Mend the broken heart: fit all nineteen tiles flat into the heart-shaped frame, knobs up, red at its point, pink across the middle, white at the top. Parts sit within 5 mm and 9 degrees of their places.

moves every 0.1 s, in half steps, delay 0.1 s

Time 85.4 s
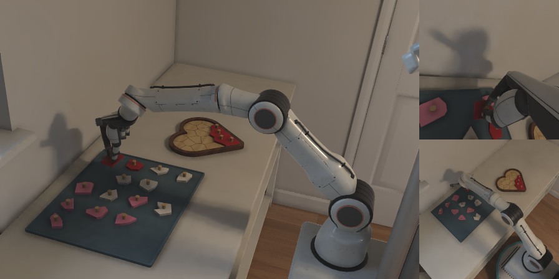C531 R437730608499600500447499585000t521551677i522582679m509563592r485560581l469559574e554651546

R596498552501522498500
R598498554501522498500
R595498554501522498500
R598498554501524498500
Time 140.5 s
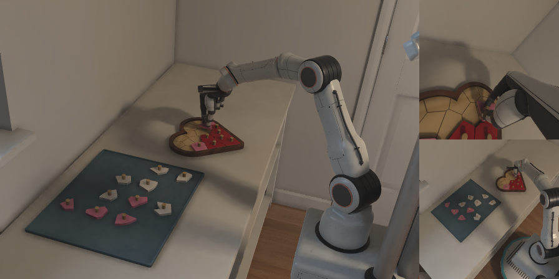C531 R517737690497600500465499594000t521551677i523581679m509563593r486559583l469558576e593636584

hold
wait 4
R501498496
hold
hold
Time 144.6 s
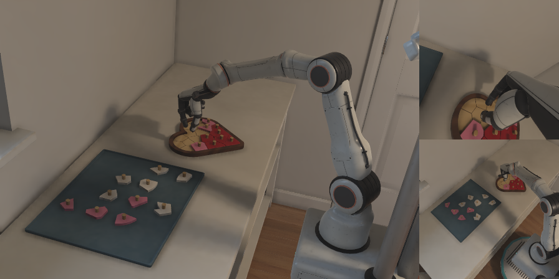C531 R498728657499600501430499571006t521547677i522586678m509563604r486559592l469557582e596629570

R445498406499464502500r500499501l501499501
R446498408497464500500r500499501l501499501
R446498408497464500500
R446500408499464502500
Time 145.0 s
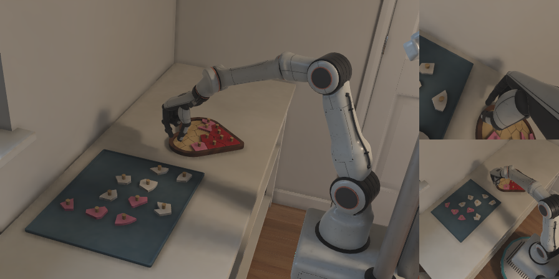C531 R486727637500600501413499549005t521547677i522586678m509562606r486557593l470556584e594628565

R446500408499464502500
R446500408497464500500
R446498408497464500500
R446498408496464502500
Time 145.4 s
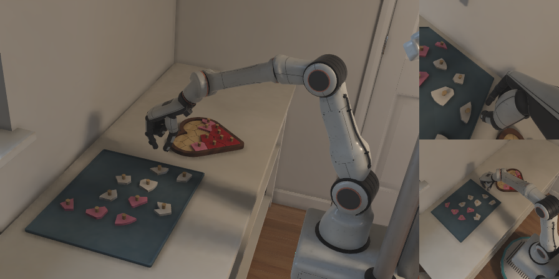C531 R474728617500600502403500524005t521547677i522586678m509562606r486557594l470555584e591629563

R446500405496464502500
R446500408499464502500
R447500410499464502500
R446500408497464500500
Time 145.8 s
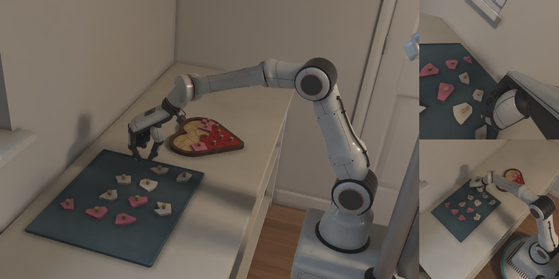C531 R462728597500600502400500496005t521547677i522586678m509562606r486557594l470555584e584631561

R446500408497464500500
R445500406497464500500
R447500410499464502500
R447500410497464503500
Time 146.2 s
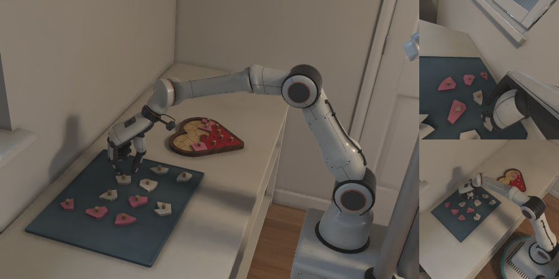C531 R450728576501600501405501469005t521547677i522586678m509562606r486557594l470555584e574637559

R448500409496466502500
R448502412497466500500
R453506421497468500500
R464510437497476500500
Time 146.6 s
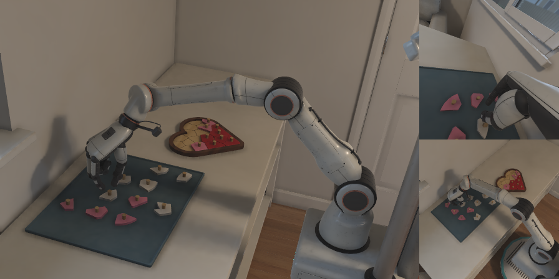C531 R438728556500600501417501445005t521547677i522586678m509562606r486557594l470555584e562646556

R477514461499486502500
R489518481499492502500
R498512496
hold
